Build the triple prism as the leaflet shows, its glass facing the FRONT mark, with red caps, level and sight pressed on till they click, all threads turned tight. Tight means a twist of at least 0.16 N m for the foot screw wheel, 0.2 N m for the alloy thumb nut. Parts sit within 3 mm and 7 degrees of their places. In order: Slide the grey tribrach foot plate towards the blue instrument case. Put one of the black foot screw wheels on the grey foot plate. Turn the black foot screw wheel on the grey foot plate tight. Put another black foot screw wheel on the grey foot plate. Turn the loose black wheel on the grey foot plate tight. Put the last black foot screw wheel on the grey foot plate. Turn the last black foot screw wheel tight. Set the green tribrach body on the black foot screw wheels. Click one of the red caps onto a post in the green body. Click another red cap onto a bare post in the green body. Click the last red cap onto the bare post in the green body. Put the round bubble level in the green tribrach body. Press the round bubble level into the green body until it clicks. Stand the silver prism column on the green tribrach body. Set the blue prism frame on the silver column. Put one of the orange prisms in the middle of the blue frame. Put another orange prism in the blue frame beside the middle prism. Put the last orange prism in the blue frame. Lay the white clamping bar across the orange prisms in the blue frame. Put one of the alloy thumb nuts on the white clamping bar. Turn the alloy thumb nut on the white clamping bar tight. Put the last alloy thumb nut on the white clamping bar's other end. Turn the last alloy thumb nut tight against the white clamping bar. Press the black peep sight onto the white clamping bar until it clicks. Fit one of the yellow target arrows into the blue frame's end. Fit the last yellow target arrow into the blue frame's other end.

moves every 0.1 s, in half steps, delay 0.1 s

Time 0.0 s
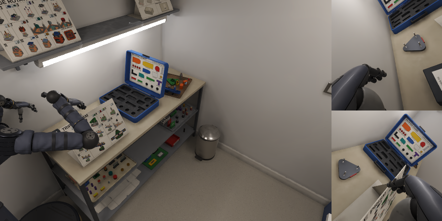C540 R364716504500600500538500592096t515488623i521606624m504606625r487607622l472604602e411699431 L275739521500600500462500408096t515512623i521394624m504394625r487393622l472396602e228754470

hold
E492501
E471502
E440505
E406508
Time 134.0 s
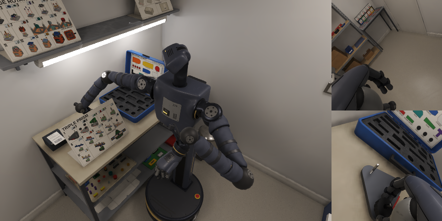C540 R369789567501600500563500578033t515522624i524570625m506570626r490543556l478541551e409688566 L506701386500600500585500553021t515471625i524435625m507435625r490459566l479461560e590699378

R500502500498530500500t502517496i499491498e492510487
R500502500498558500500t502519496i499490498m500492498
R500502500500582500500t502522494i499489497m500491497
R500502500500596500500t503524494i498488497m500489496
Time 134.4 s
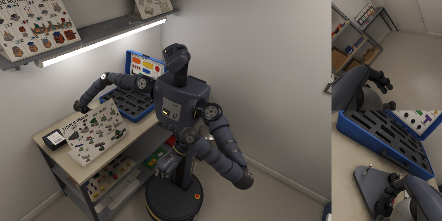C540 R369789567500600499587500549032t515522624i524570625m506570626r490543556l478541551e408692563 L506701386500600500585500553021t515471625i524435625m507435625r490459566l479461560e590699378

R500502498498602500500t503523494
R500500498498604500500t503522494
R500500498498604500500t503521495m500490497
R500500498500604500500t502520495i498489497m500491497
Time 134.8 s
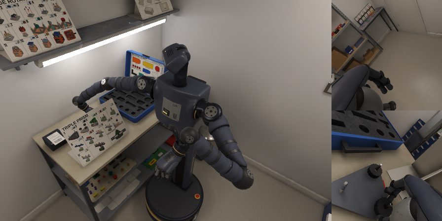C540 R369789567500600498599500484032t515523624i524570625m506569625r490543556l478541551e408698560 L506701386500600500585500553021t515471625i524435625m507435625r490459566l479461560e590699378

R500500498500602500500
R500500498498602500500t501519495
R498500498498602502500t501516496i499491498m500493498
R498500498498602502500t501514497i499492498m500494498
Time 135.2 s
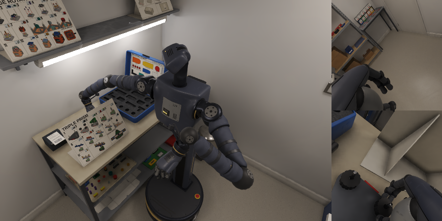C540 R369789567498600499553500415032t516522624i523570625m506569625r490543556l478541551e412694570 L506701386500600500585500553021t515471625i524435625m507435625r490459566l479461560e590699378

R498500498498600500500t501517496i499491498m500493498
R496498498498594500500t501521495i498489498m500491498
R496498498498584502500t501522494i498489497m500491497
R498500498500570502500t501517496i499491498m500493498
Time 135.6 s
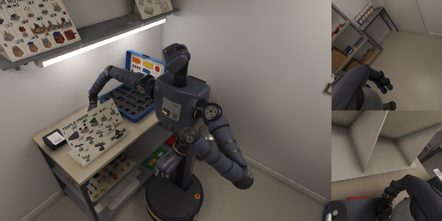C540 R369789567498600500486499401032t515522624i523570625m506569626r490543556l478541551e413679574 L506701386500600500585500553021t515471625i524435625m507435625r490459566l479461560e590699378

R498500500500546500500t500506499i500497499m500498499
R498500500500524500500t500499500i500501500m500501500
R498500500500510500500t501498500i500503500m500502500
Rt501497500i500504500m500503500
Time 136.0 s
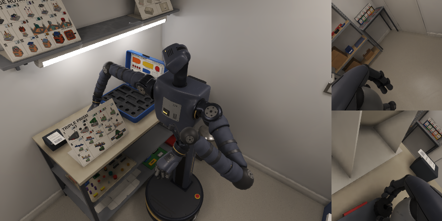C540 R369789567498600500464500407036t515520624i524571625m506571626r490543556l478541551e412675573 L506701386500600500585500553021t515471625i524435625m507435625r490459566l479461560e590699378

Rt500496500i500504500m500504500
Rt500495500i500505500m500506500r500498504l500499501
Rt500497500l501498505
Rt500499500r500498507l500499504
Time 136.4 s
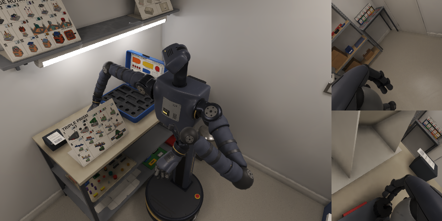C540 R369789567498600500464500407046t515515624i524577625m506576626r490541558l478540553e412675573 L506701386500600500585500553021t515471625i524435625m507435625r490459566l479461560e590699378

Rr500500504l500499503
R502498502498498498500r500500502l500500502
R502498502498476498500r500500502
R502500500500448500500l501500502
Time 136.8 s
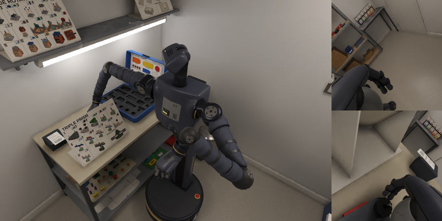C540 R369789567499600500470499404047t515515624i524577625m506577626r490541563l478540556e412676573 L506701386500600500585500553021t515471625i524435625m507435625r490459566l479461560e590699378

R500500498500424500500r500500502
R500500500500410500500r500500502l500500502
R500500502502404500500l500500502
R500500502502400500500
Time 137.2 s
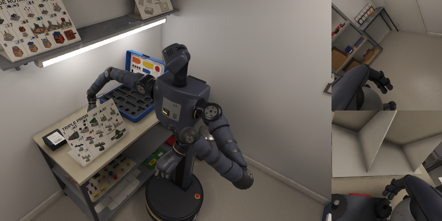C540 R369789567499600499524499403047t515516624i524577625m506577626r490541565l479539558e413685573 L506701386500600500585500553021t515471625i524435625m507435625r490459566l479461560e590699378

R500500500502398498500r500499501
R502500498502398498500
R500500498502398500500
R500500498502396500500e476498465
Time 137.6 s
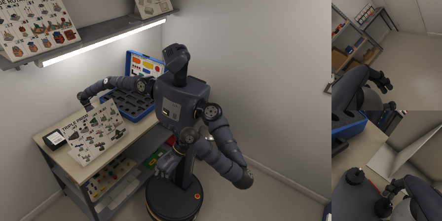C540 R369789567499600500588501453047t515516624i524577625m506577626r490540566l479539559e410700563 L506701386501600500585500553021t515471625i524435625m507435625r490459566l479461560e590699378

R500500498502396500500
R500498500500396500500t500503500i500497500m500497499
R500498500500396500500t500505500i500495500m500494500
R500500500502398500500t500505500i500495500
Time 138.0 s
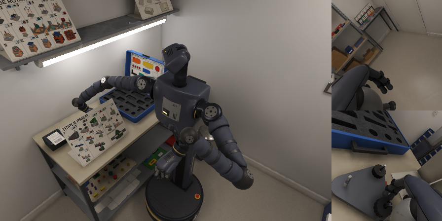C540 R369789567499600499596501528042t515518624i524575625m506575625r490540566l479539559e408694562 L506701386500600500585500553021t515471625i524435625m507435625r490459566l479461560e590699378

R500500500502408500500t500505500i500495500m500495500
R500498498500422500500t500504500i500496500m500496500
R500498498500452500500t500504500i500499500m500499500
R500500500t500503499i500497499m500497499
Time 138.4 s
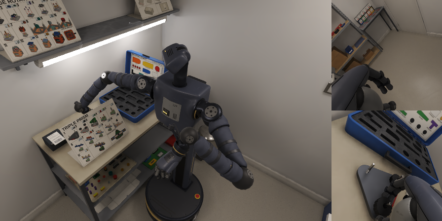C540 R370789567500600499567501575035t516522625i524572626m506571626r490540566l479539559e409688566 L506701386500600500585500553021t515471625i524435625m507435625r490459566l479461560e590699378

R500500502500520500500t501517496i499490498m500491497r500501498l500500498
R500500502500554500500t502528491i498484496m500485494r500500497
R498500500500580500500t503526492m500487495l501500497
R500500500500594500500t504525493r500500497
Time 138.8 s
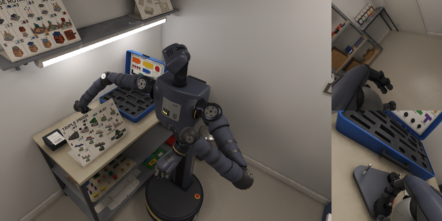C540 R369789567499600500587501549032t514524624i524570625m507570625r490540564l479539557e408692564 L506701385500600500585500553021t515471625i524435625m507435625r490459566l479461560e590699378

R500500502500602500500t504521494i499488497m499488496r500500497l501501498
R500500502500604500500t504519496i499489498m499490497l500500498
R500500502500604500500t504517496i499491498m499491497r500500497l500500498
R502500502498604500500t504514497i499492498m500492498l500500498
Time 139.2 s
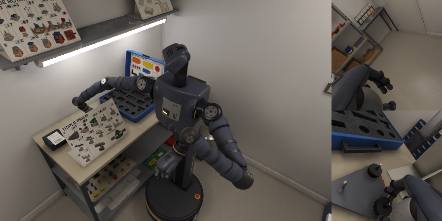C540 R369789567499600500599501486032t514523624i524570625m506569625r491540561l479540555e408697561 L506701385500600500585500553021t515471625i524435625m507435625r490459566l479461560e590699378

R502500502498604500500t504513497i499493498m500493498r500500497l500501498
R502500502498604500500t503512498m500494498l500501498
R502500502498602500500t503512498i499494499r499501498l500501498
R502500502498602500500t503513497i499493499
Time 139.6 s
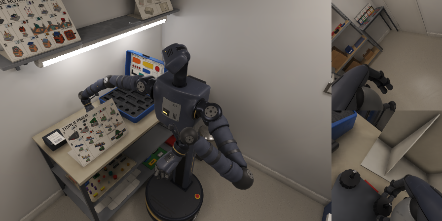C540 R369789567499600500562500421033t515522624i524570625m506569625r491540558l479541552e411697567 L506702385500600500585499553021t515471625i524435625m507435625r490459566l479461560e590699378

R502500500498602500500t504515497m500493498l500501499
R504500500498598500500t504514497r500501499
R504500500500588498500
R504500500500576498500t503512498i499494499m500494498
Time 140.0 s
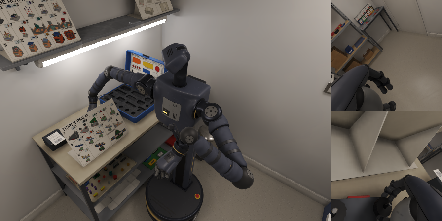C540 R369789567499600500487500401033t515522624i524570625m506569625r490541557l478542551e413680574 L506701386501600500585500553021t515471625i524435625m507435625r490459566l479461560e590699378

R506500501500554500500t501505499i499497499m500498499
R506500501500530500500t500499500i500501500m500501500r500499501
R506500501500512500500t500498500i500502500m500502500
Rt501497500i500503500m500503500
